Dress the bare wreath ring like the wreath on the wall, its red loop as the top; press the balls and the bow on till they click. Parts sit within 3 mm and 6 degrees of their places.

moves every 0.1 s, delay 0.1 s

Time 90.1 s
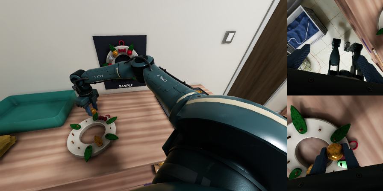C535 R432608357500600500530500595035e504538344 L407545240500600499565501576110e400504167 E450535

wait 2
R498509501
R496517502
R496519501
R498515501
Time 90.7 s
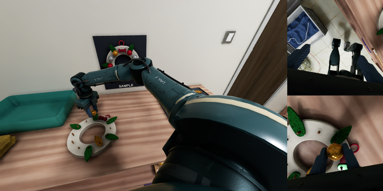C535 R431613357501600500530500595035e503540344 L407545240500600499565501576110e400504167 E450535

R500511500
R501508500
R500508500
R500511500
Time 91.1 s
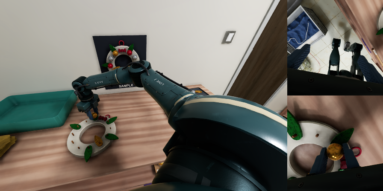C535 R431617357500600500530500595035e502543343 L407545240500600499565501576110e400504167 E450535

R500513500
R500512500
R501511500
R501511500
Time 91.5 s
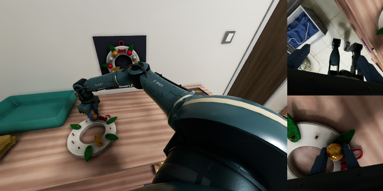C535 R431620358500600501530500595035e501544343 L407545240500600500565501576110e400504167 E450535

hold
hold
R501504500
R501501500500500500510
R501500500500500500508
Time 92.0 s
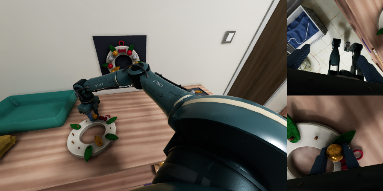C535 R431620357500600500530500595036e501545343 L407545240500600500565501576110e400504167 E450535

hold
hold
R500497500
R500482500
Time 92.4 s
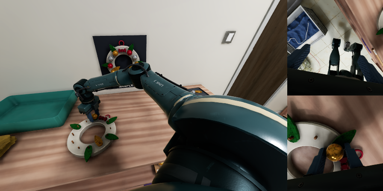C535 R431620357500600501530500595043e502544343 L407545240500600500565501576110e400504167 E450535

R500468500
R500474500
hold
R500500500
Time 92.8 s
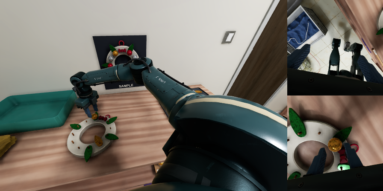C535 R431611357500600501530499595043e503540344 L407545240500600500565501576110e400504167 E450535

R500500500499500500460
R500500499500500500460
R500500500500500500460
R500500500500500500468
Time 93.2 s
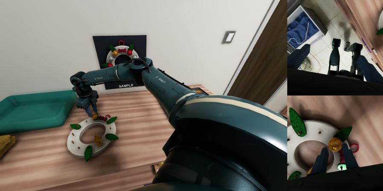C535 R431611357500600500530500595028e503540344 L407545240500600499565501576110e400504167 E450535

R500500500
hold
hold
hold
